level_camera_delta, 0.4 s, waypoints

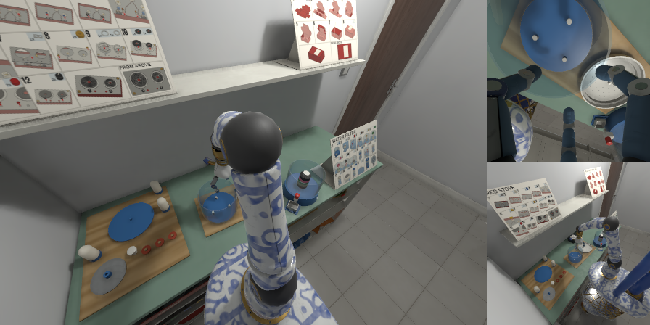R -76 582 464, 1 100 0, 82 -1 57, 79, tips 0 -48 147, 41 24 147, -41 24 147. Base. Camera 1623, 0 69 73, 100 0 0

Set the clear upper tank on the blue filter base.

R457503489500489501509t500497500i504502500m496502500 B500500500
